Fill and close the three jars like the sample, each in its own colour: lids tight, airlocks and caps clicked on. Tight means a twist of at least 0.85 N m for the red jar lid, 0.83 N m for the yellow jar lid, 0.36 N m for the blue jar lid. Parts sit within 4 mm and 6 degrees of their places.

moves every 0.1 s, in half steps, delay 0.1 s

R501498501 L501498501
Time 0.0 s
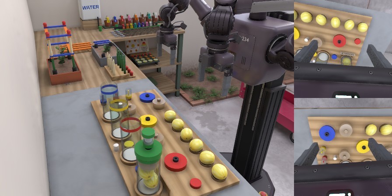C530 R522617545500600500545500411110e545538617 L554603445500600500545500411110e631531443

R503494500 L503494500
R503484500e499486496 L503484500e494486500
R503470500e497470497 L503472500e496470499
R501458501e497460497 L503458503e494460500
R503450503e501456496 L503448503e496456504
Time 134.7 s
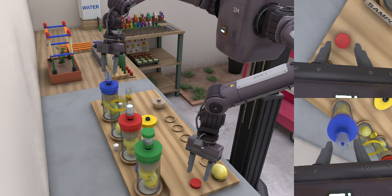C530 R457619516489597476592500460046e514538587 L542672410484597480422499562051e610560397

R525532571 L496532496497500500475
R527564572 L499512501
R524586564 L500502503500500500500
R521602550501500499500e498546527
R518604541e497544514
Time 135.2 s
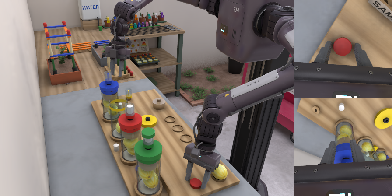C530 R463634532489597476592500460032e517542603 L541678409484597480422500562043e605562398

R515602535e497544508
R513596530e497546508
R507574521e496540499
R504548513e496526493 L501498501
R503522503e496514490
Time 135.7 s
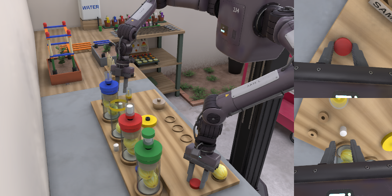C530 R466658540490597477592500460032e516554606 L541678408484597480422500562039e605562398

Re496502493
hold
hold
hold
hold
L491472511
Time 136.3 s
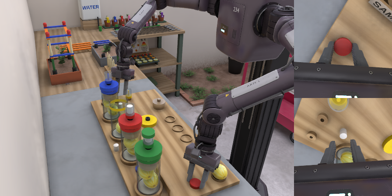C530 R466660540490597477592500460032e516555606 L541678408484597480422500562039e605562398

L480442523
L463418537
L450406549
L443400556
L442400558
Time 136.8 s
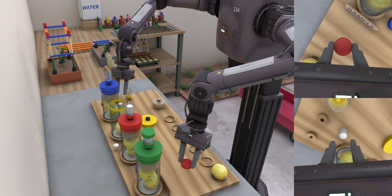C530 R466660540490597477592500460032e516555606 L531659417483597480422500562039e602558398

L443400556
L443402556e432450528
L440404556e428420541
L437404556e429406553
L433406555e433410563
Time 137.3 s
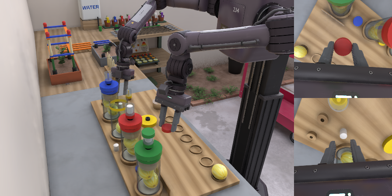C530 R466660540490597477592500460032e516555606 L515632432484597480422500562039e585545405

L429412551e439418572
L416420543e437436579
L408434532e437462579
L414464515
L429492500
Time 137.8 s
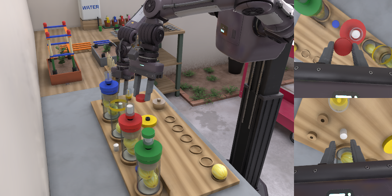C530 R466660540490597477592500460032e516555606 L492611444484597480422500562039e569525425

L460514494500500503500
L489524494
L501516496
hold
L504500499
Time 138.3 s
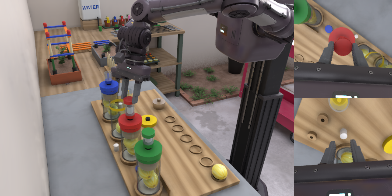C530 R466660540490597477592500460032e516555606 L484614443483596480422500562039e562528431

hold
L503500500
hold
L504498499
L506498497
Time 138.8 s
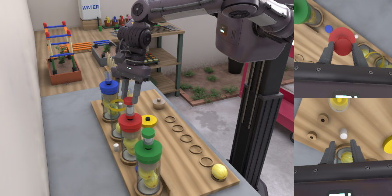C530 R466660540490597477592500460032e516555606 L484615443483596480422500562039e562528430

hold
hold
hold
L506506503489500508500
L507514504476500518500
L504512504476500518500
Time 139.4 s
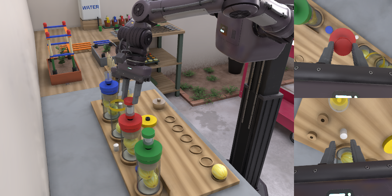C530 R466660540490597477592500460032e516555606 L484615443481595476422500562039e563528430

L503506503484500513500
L501504499493500507500
hold
L500500494501500499500
L500500494504500496500
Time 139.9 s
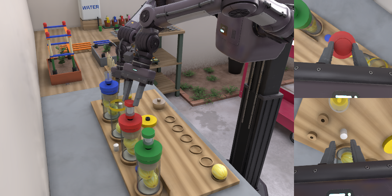C530 R466660540490597477592500460032e516555606 L484618444471589465422500562039e562528431

L503502497511500492500
L503506500518500487500
L503510500520500486500
L503510500517500486500
L504506501
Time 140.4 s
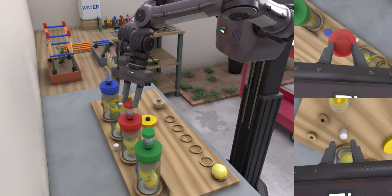C530 R466660540490597477592500460032e516555606 L484619443480595475422500562039e562530430

L504506501503500497500
hold
hold
L504514499
L504522499
L504528499
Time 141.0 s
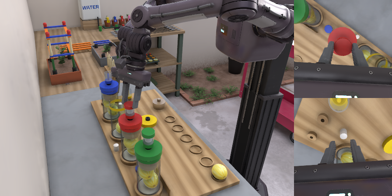C530 R466660540490597477592500460032e516555606 L484619443483596479422500562039e561531430

L504534499
L504534499
L504536499
hold
L504530499
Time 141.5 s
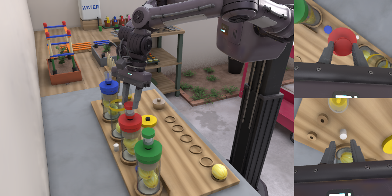C530 R466660540490597477592500460032e516555605 L484620443482596479422499562040e561531430

L504518499
L504508499
L504500499
L506494500
L507492501
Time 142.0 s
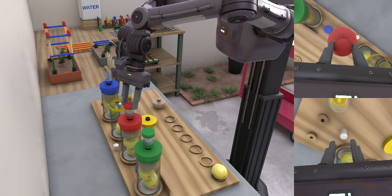C530 R466660540490597477592500460032e516555606 L484620443483596479422500562039e561531430

hold
hold
hold
hold
hold
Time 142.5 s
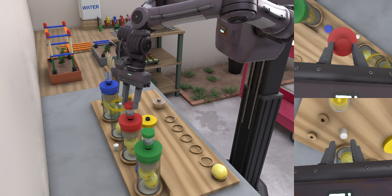C530 R466660540490597477592500460032e516555606 L484620443484597480422500562039e561531430

L503494500
L504496501500500500512
L504496501
hold
hold
hold
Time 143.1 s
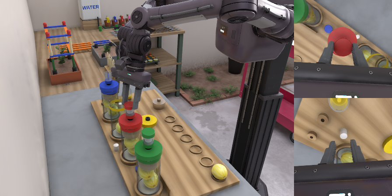C530 R466660540490597477592500460032e516555606 L484620443484597480422500562041e561531430

hold
hold
hold
hold
hold
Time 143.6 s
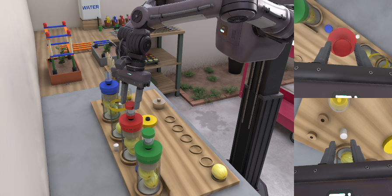C530 R466660540490597477592500460032e516555606 L484620443484597480422500562051e561531430

hold
hold
hold
hold
hold
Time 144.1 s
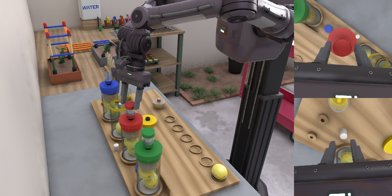C530 R466660540490597477592500460032e516555606 L484620443484597480422500562051e561531430

R501500499 L506496500e496496507
R501516493 L513476501e504484504
R500534486 L525458503500498500515
R499546484 L555464490504494499500
R497548483 L586484476509490494500
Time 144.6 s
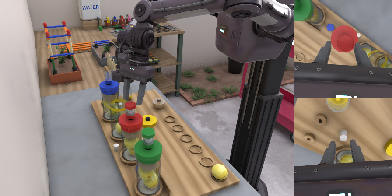C530 R465666538490597477592500460032e515557603 L488614444484597480421500561051e563528429

R500538486 L608508461513484490500
R501524490499500501483 L615526454517482489500
R501512496 L612544457518480490500e574530435
L608556461520478489500
L602566464520478489500
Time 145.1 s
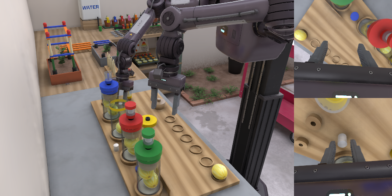C530 R465673535490597476592500460030e514563599 L516621433495600492412499548066e583531411

L596572464520478489500
L592574465521478490500
L592578468521478493500
L588580469520478494500
L586580471520480494500e569556488
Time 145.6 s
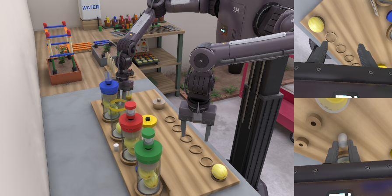C530 R465673535490597476592500460020e514563599 L542641423503599512404499528066e606545399

L581578471518482496500e568556492
L575576471514486497500e552544499
L560558478507492499500
L537536486503496500500
L517516494500498500500
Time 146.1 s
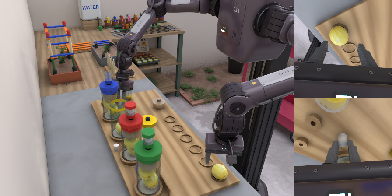C530 R465673535490597476592500460020e514564599 L561661415503597526401500515066e624558397

L506504500
hold
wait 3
L500496503
L499496504
hold
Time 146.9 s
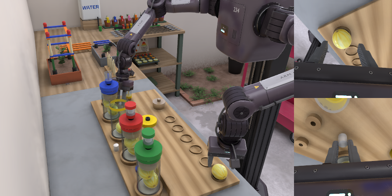C530 R465673535490597476592500460020e514564599 L562662414503597526401500515066e625558397

hold
hold
R501468501
R501432501
R500400500e503444517
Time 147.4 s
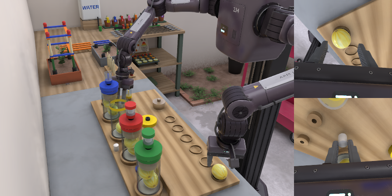C530 R465669535489597476592500460020e514562599 L562662415504597526401500515066e625558397

R501384499e506436514
R499374496e507436507
R497374492
R494374483
R492376475
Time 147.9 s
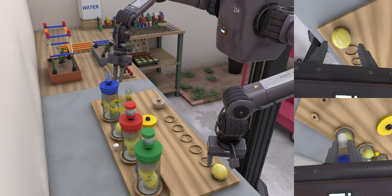C530 R464636533489596476592500460020e517546605 L562662415503597526401500515066e625558397

R489380463
R483392452e497450441
R478420440
R475454435
R480490443500500500500
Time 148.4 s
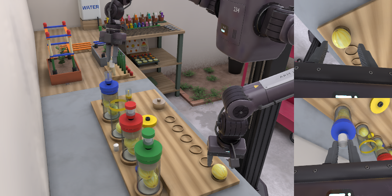C530 R459609520490597476592500460020e517533594 L562662415503597526401500515066e624558397

R486514463
R494516486
R500504500
hold
hold
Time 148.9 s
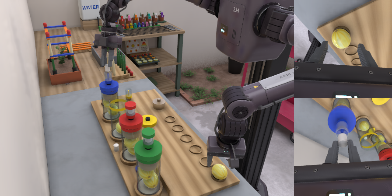C530 R456611513490597476592500460020e515534583 L562662415503597526401500515066e625558397

R501508501
R501518501
R501524504
R503524506
R503520506
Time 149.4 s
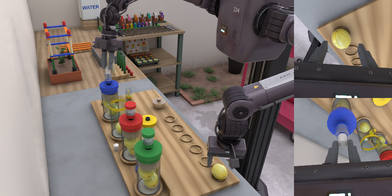C530 R456615512490597476592500460020e515536583 L562662414503597526401500515066e625558397

R503516503500500500510
hold
hold
hold
hold
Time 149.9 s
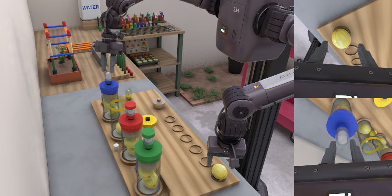C530 R456618512490597477592500460030e514538583 L562662414503597526401500515066e625558397

hold
hold
hold
R514490511 L507526513
R532484521499500501503 L511552520
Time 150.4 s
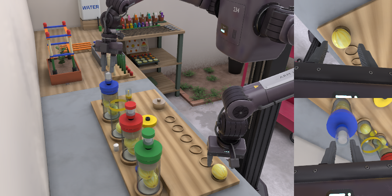C530 R456617513490597477592500460030e514538583 L562663415503597526401499515066e625558397

R559492534e511490565 L510552518
R585508546497500500500e515496581 L506536514500500500497
R596524549497500500500e518510586 L503518508
R596538549496500501500e519522579 L503506503
R592552544496500501500e519528571
